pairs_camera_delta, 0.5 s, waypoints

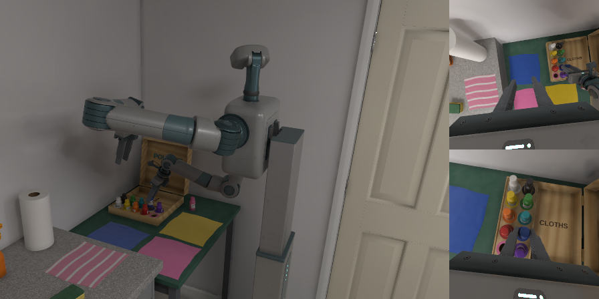R -404 265 2080, -46 77 44, 37 -29 89, 30. L -458 44 1707, -30 86 41, 36 -29 88, 42. Base. Camera 1073, 6 -94 -34

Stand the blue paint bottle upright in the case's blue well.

R: position x=+0 y=+13 z=+4 grip=-3 | L: position x=+0 y=+0 z=+0 | base forward=+0 left=+0 turn_left=+0.0
